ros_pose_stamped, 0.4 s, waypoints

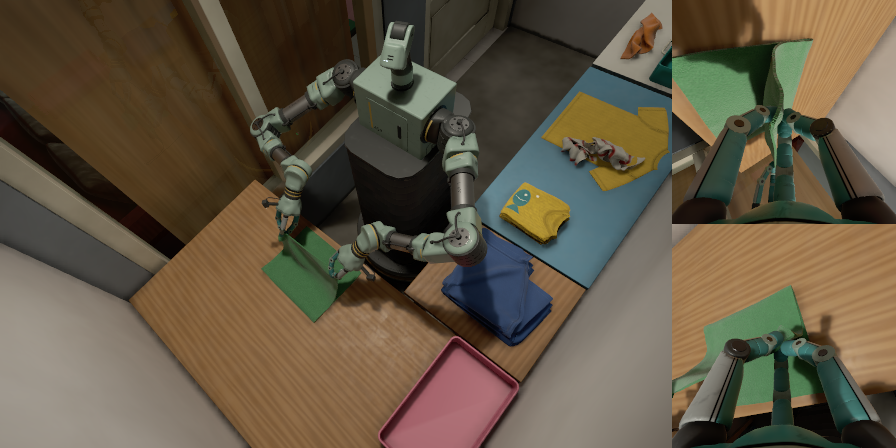R 559 -132 914, 67 6 -74, -60 -56 -58, 2, tips 0 -9 147, -4 6 143, -10 1 149. L 556 124 914, 57 -34 -75, 76 56 33, 0, tips 0 4 148, 10 -7 148, -6 -3 147. Base. Camera 764 607 2204, -24 -41 -88, -67 73 -16
right_pose: {position: {x: 0.5591, y: -0.1317, z: 0.9145}, orientation: {x: -0.828, y: 0.430, z: -0.302, w: 0.193}}
right_gripper: {position: 0.0016}
right_thumb: {thumb_x: 0.0000, thumb_y: -0.0093, thumb_z: 0.1470}
right_index: {index_x: -0.0035, index_y: 0.0063, index_z: 0.1429}
right_middle: {middle_x: -0.0098, middle_y: 0.0011, middle_z: 0.1486}
left_pose: {position: {x: 0.5561, y: 0.1235, z: 0.9138}, orientation: {x: 0.470, y: 0.807, z: -0.004, w: 0.357}}
left_gripper: {position: 0.0000}
left_thumb: {thumb_x: 0.0000, thumb_y: 0.0044, thumb_z: 0.1480}
left_index: {index_x: 0.0103, index_y: -0.0074, index_z: 0.1485}
left_middle: {middle_x: -0.0064, middle_y: -0.0026, middle_z: 0.1474}
base: {forward: 0.0000, left: 0.0000, turn_left: 0.000}

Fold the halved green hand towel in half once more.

right_pose: {position: {x: 0.5386, y: -0.1318, z: 0.8856}, orientation: {x: -0.828, y: 0.430, z: -0.303, w: 0.193}}
right_gripper: {position: 0.0385}
right_thumb: {thumb_x: 0.0000, thumb_y: 0.0197, thumb_z: 0.1270}
right_index: {index_x: -0.0253, index_y: -0.0145, index_z: 0.1190}
right_middle: {middle_x: 0.0287, middle_y: -0.0164, middle_z: 0.1146}
left_pose: {position: {x: 0.5389, y: 0.1234, z: 0.8853}, orientation: {x: 0.470, y: 0.807, z: -0.004, w: 0.357}}
left_gripper: {position: 0.0430}
left_thumb: {thumb_x: 0.0000, thumb_y: -0.0267, thumb_z: 0.1253}
left_index: {index_x: -0.0264, index_y: 0.0148, index_z: 0.1153}
left_middle: {middle_x: 0.0278, middle_y: 0.0164, middle_z: 0.1147}
base: {forward: 0.0001, left: 0.0000, turn_left: 0.000}
